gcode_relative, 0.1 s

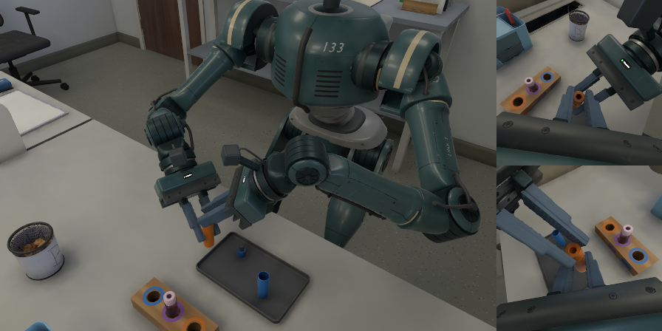R 538 50 859, 29 72 -63, 93 -36 1, 19. L 537 54 905, 38 -67 -64, -88 -48 -2, 18. Base. Camera 866 394 1377, -63 -48 -61, -60 80 0

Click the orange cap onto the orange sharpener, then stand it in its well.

T1 G91 G1 X0.0 Y0.0 Z0.0 A0.0 B0.0 C0.0 S0.0
T2 G91 G1 X0.0 Y0.0 Z0.0 A0.0 B0.0 C0.0 S0.0
